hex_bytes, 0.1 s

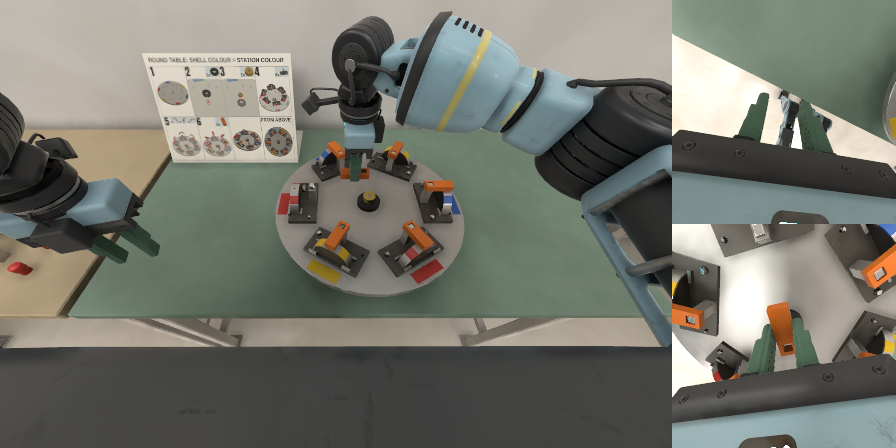R 40 322 373, 1 100 0, 1 0 100, 21. L -313 307 170, 0 100 1, 97 0 26, 36. Base. Head 0 54. Camera 1315, 0 81 59, 100 0 0

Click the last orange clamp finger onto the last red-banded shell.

9207FF806800800800FFF800800800800800800ACC800800800800800
